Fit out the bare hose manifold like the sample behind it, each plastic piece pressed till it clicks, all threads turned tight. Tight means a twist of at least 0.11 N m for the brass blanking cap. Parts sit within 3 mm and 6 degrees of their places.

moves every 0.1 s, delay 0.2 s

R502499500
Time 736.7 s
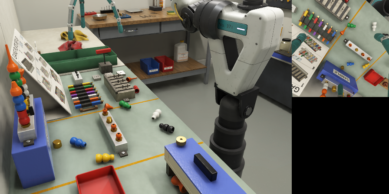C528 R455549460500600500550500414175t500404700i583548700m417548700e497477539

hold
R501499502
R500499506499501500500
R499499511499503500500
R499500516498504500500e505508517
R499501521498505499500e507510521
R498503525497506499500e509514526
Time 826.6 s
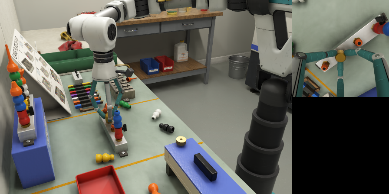C528 R468615429500600500428500431020t500485698i514508699m486509699e494535514

R502498499500578500500t500520493i475487489m521485490
R501498499500582500500t500518494i476488490m519486491e500500500
R501498499500584501500
R501498500500584501500t500521492i473486488m523484489
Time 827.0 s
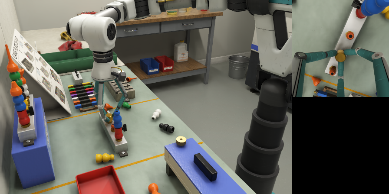C528 R468615429500600500400500491020t500484699i515508699m486509698e494536514

R501498500500584501500t500520493i475487489m521485490
R501498500500584500500t500519493
R501498500500584500500t500518494i477488490m520486491
R501498500500584500500
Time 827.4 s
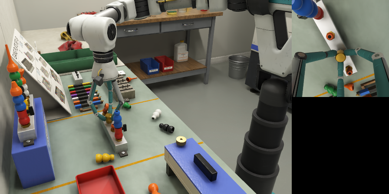C528 R468615429500600500430500572020t500484699i515508699m486509698e494536514

R501498500500584501500
R502498500500584501500m520485491
R502498500500584500500t500521492i473486488m523483488
R502498500500584500500t500519493i475487489m521485490
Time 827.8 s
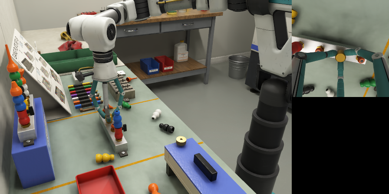C528 R468615429500600500511500599020t500484699i515508699m486509699e494538514

R502498500500584500500t500518494i476488490m520485491e501502501
R502498500500584500500
R502498500500584500500
R502498500500584500500
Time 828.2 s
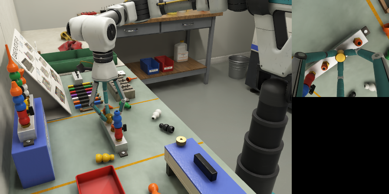C528 R468615429500600500584500554020t500484699i514508699m486508699e495539514

R502498500500584500500
R502497500500584500500t500519493i475487489m522485489
R502497500500580500500t500522492i472485487m525483487
R502497499500560500500t500519493i475487489m522485489
